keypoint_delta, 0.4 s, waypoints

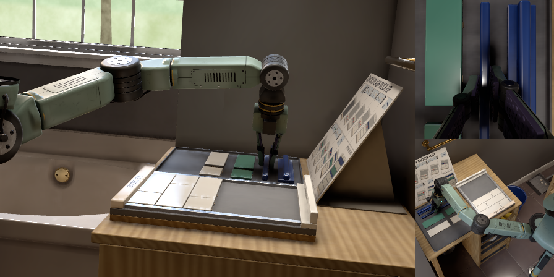R 175 326 1453, 4 94 34, 99 0 -12, 13. Base. Camera 360, 1 19 98, 100 -7 0

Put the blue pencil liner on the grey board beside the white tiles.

R493462479506500500493500502
